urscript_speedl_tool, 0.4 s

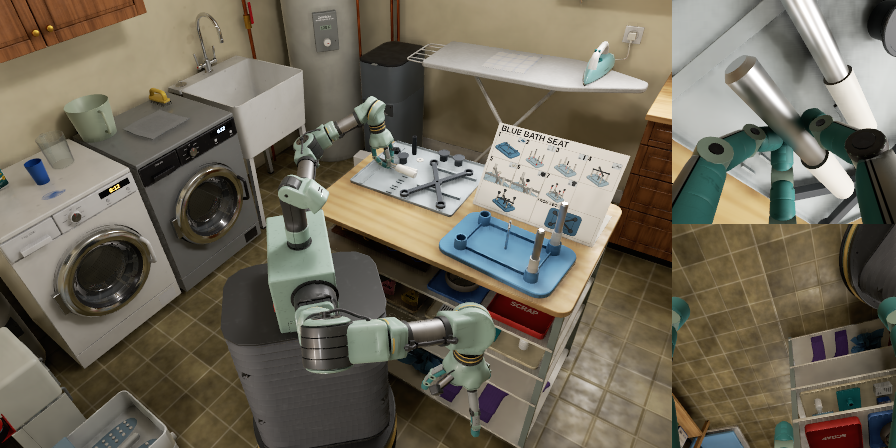R 189 989 592, 0 100 0, -13 0 99, 142, tips 0 -82 147, 71 41 147, -71 41 147. L 109 1043 1644, 19 98 -5, 66 -9 74, 13, tips 0 24 152, 4 -7 145, -8 -7 148. Base. Camera 1952, -6 63 78, 100 9 0

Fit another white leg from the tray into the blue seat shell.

speedl(in_tool([0.000, -0.001, 0.000, 0.00, 0.00, 0.00]), a=5) # right
rq_move(0) # right
set_thumb([0.000, 0.000, 0.000]) # right
set_index([0.000, 0.000, 0.000]) # right
set_middle([0.000, 0.000, 0.000]) # right
speedl(in_tool([-0.203, -0.006, -0.058, -0.42, 0.21, 0.52]), a=5) # left
rq_move(255) # left
set_thumb([0.000, 0.000, 0.000]) # left
set_index([0.000, 0.000, 0.000]) # left
set_middle([0.000, 0.000, 0.000]) # left
set_base([0.000, 0.000, 0.000])
